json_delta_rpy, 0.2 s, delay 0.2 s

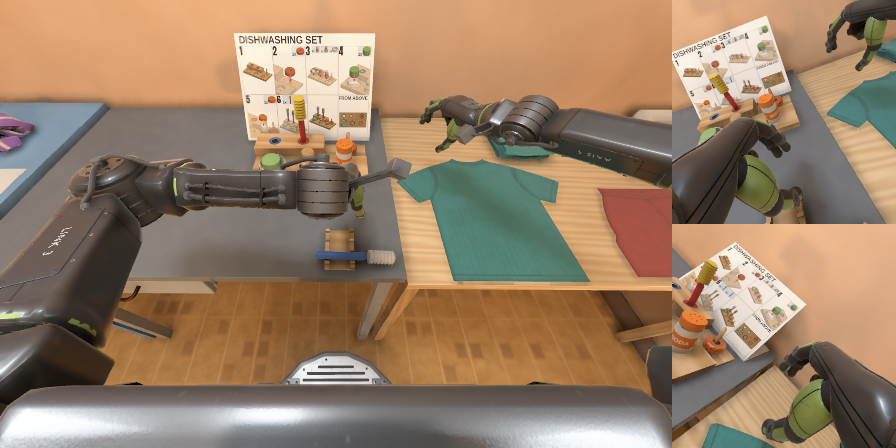R 639 -246 1001, 40 17 -90, 83 35 43, 67, tips 15 6 124, 24 88 126, 6 87 125, -10 40 66, -21 39 60. L 443 -52 968, 11 -33 -94, -99 -10 -8, 47, tips 15 -16 124, 23 -78 126, 6 -78 125, -10 -40 66, -22 -39 60. Base. Head 0 54. Camera 96 -2 1373, 58 0 -82, 0 -100 0

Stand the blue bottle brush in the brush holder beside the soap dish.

{"left": {"position": {"x": -18.6, "y": -14.6, "z": -14.3}, "rotation": {"roll": 5.8, "pitch": 1.4, "yaw": -1.5}, "grip": 0.50}}
